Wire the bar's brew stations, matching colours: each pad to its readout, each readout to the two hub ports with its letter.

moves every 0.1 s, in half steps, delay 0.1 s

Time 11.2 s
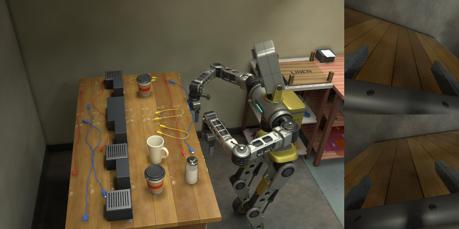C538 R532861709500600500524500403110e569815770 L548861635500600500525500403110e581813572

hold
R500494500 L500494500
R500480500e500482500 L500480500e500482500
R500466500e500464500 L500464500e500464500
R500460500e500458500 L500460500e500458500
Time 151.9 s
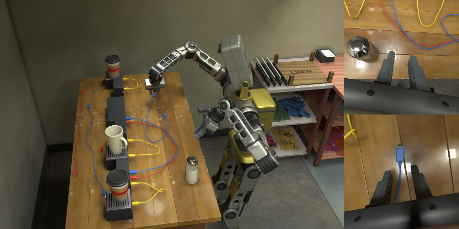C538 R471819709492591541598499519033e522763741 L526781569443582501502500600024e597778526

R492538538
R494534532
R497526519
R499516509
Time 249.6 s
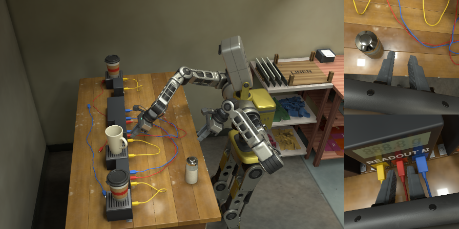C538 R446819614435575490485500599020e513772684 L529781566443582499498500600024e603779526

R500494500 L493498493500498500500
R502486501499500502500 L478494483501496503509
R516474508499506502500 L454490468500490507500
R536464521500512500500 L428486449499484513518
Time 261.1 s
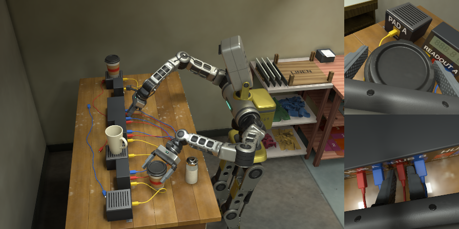C538 R436820660443582491485500599019e511769722 L477805531438547437429500570110e575775532

R500488500499500502500 L507484507
R507474504 L515466514
R522460510499500502503 L524448522501500498497
R536446521 L536442533503508495500
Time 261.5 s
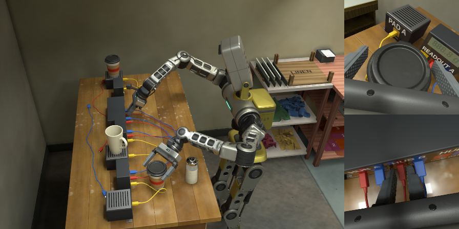C538 R438817660443581491485501599019e513767724 L479800533438547437429500570109e577773532

R545438534501500503505 L552448541507518493497
R551430542 L574458552511530486500
R556426550501500503500 L592468564515542476497e578514479
R555430552 L605474570516550472500e578522481
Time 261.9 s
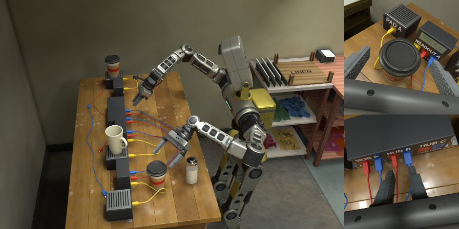C538 R448802668441580491485500599024e520760736 L493789543433556452442501581101e590774528

R550436548499500502500 L612474574515554469497e569528485
R538450536499500502500 L613476572512556467500e550524492
R524468525 L609478570509554468497e533512497
R511482512 L590482556506542473500e519502500
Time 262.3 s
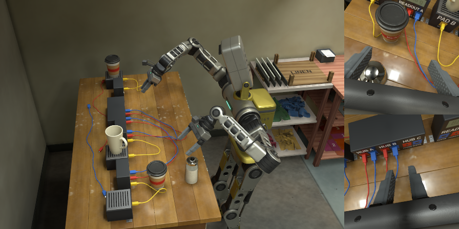C538 R458790678439579490485501599024e527757745 L517783559435574485479501598095e602779526

L562486537503528481497
L532492521503516488500
L512498508502506494497
hold
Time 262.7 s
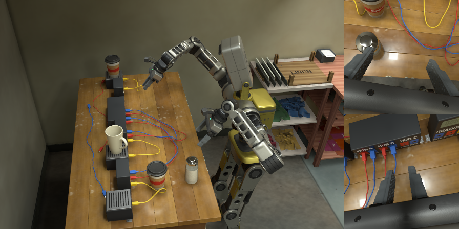C538 R459788678440579490485501599024e528757745 L529781566443582499498500600089e603778527

L498500499500500500497
hold
L500500500500500500497
hold
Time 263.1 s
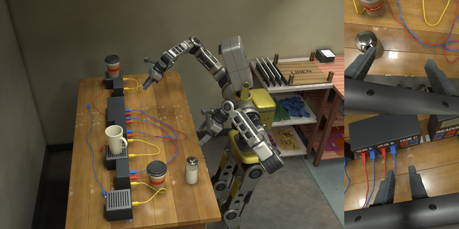C538 R459788678440579490485501599024e528757745 L529781566443582499498500600083e603778527

L500500500500500500497
L502500501
L502500501500500500497
hold
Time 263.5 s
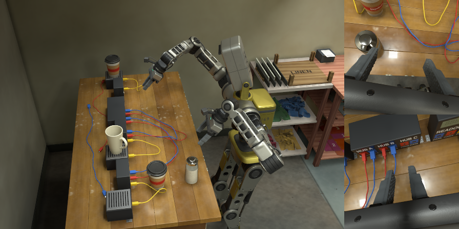C538 R459788678440579490485501599024e528757745 L529781566443582499499500600077e603778527

L500498500500500500497
hold
L500500500500500500497
B500500505
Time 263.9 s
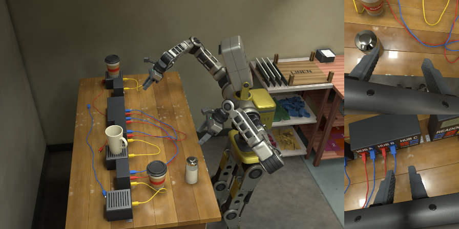C538 R459788678440579490485501599024e528757745 L529781566443582499499500600071e603778527

L500500500500500500497 B500500514
B500500524
L501500498500500500497 B500500533
R501500498 B500500541
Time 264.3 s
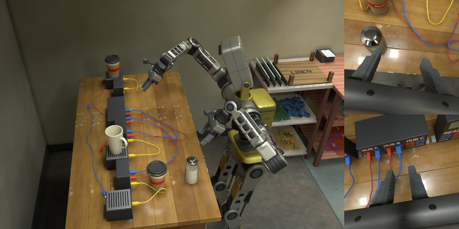C538 R458788671440579487480501598024e522757740 L534781563443582496493500600065e611778527

L501500498500500500497 B500500549
B500500557
R499500497 L503500499500498500497 B500500564
B500500569
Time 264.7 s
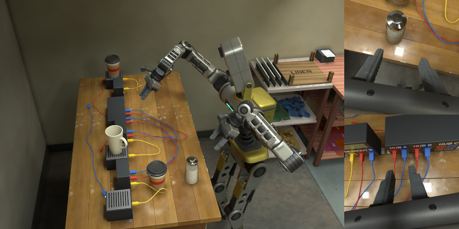C538 R457788648443579478464501593024e509757725 L550781553445582487477500597059e633778531

L500500500500500500497 B500500573
B500500576
R500500500499498502500 L500500500500500500497 B500500579
B500500579
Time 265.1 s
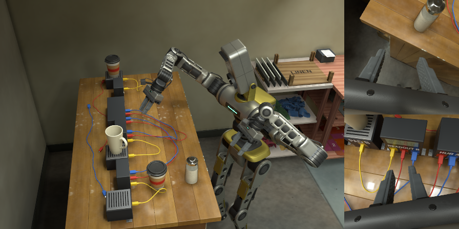C538 R463788615450579465444501583024e495757701 L575781544449582474455500590053e662778541

R502500501500500500500 L502500501500500500497 B500500579
B500500577
L500500500500500500497 B500500574
B500500570
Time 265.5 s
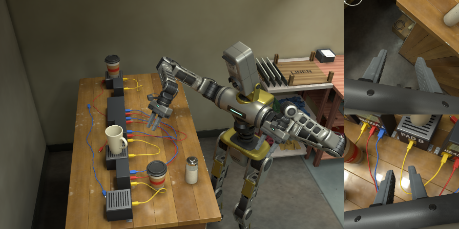C538 R479788579461579453424500564024e487757675 L606781541458582462433500574047e687779559

L500500500500500500497 B500500566
B500500560
L498500499500500500497 B500500552
B500500544
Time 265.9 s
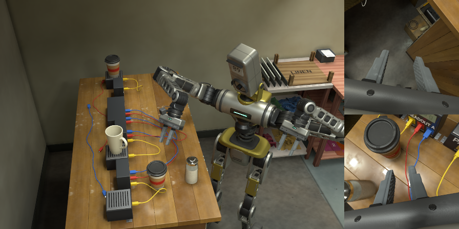C538 R493788560469579447414500551024e486757653 L625781543464582455422500562041e704779576

L497500501500500500497 B500500536
R499500502 B500500527
L500500500500500500497 B500500517
R496500502 L498500499 B500500508
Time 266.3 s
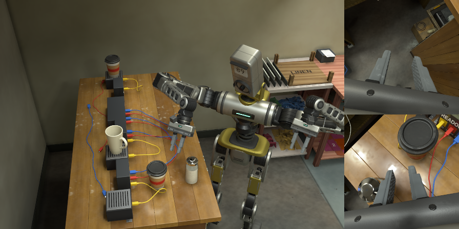C538 R504788549475579444409500542024e486757643 L636781546469582452416500554035e710779586

L498500499501500498497
hold
L500500500500500500497
L500500500
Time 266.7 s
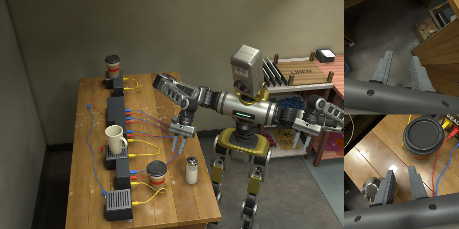C538 R504788549475579444409501541024e486758643 L637781546470582452415500553029e710778586

L500500500500500500497
hold
hold
R493484503500504500500
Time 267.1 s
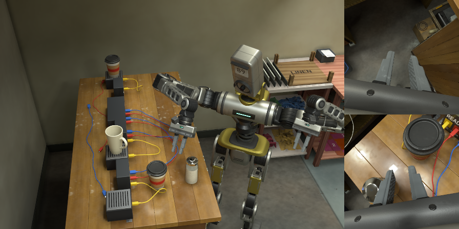C538 R504788549475579444409501541024e486758643 L637781546470582452415500553026e710778586

R486462507500510500500
R471436515500516500500
R453418525500522500500
R435412534499528502500
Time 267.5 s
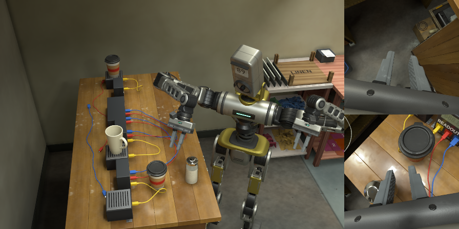C538 R499778551470579446413501549024e488754645 L637781546470582452415500553026e710778586

R418418543499530502503
R404432550499530502500e503484528
R393446555499530502500e499490531
R386460560499530502500
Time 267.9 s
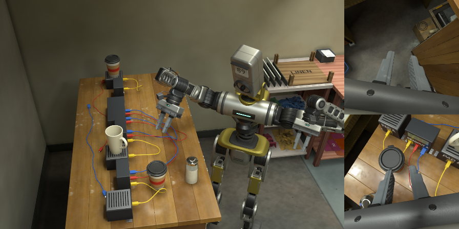C538 R480761561458578454426501567027e489750650 L637781546470582452415500553026e710778586

R384476563500532500500
R382490562500532500500
R382504562501530503500
R384516563501530503500
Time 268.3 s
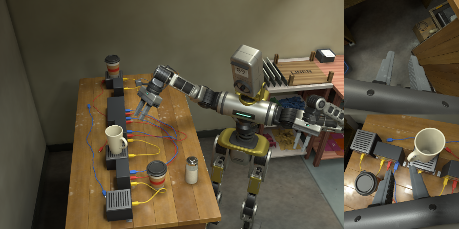C538 R454757575449578465444501583027e486753656 L637781546470582452415500553026e710778586

R386526562499532502500e483518522
R391538559499530502500
R394548558501530503500
R398560556501530503500
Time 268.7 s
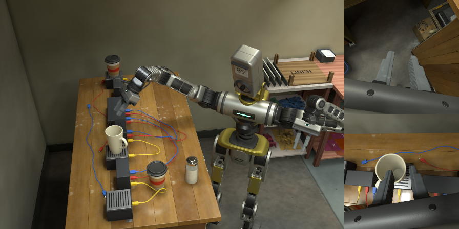C538 R430764589441578477464501593027e482759660 L637781546470582452415500553026e710778586

R403568554500530500500
R410576552500530500500
R415582548501530503500
R421592545501530503500
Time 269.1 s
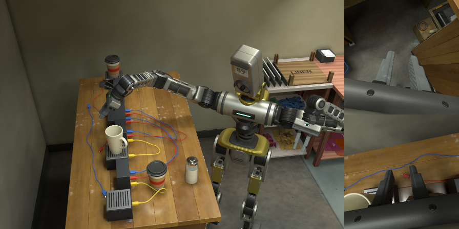C538 R409780600437578492487500599027e477767661 L637781546470582452415500553026e710778586

R431600541499530502500
R443602533499528502500
R457596527502526501500
R473574516502520501500
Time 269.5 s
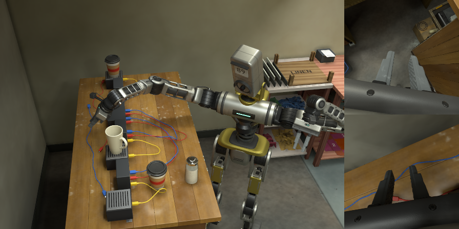C538 R394801609436577506509500600027e474775659 L637781546470582452415500553026e710778586

R487546509499512502500
R495520504
R499506502
hold
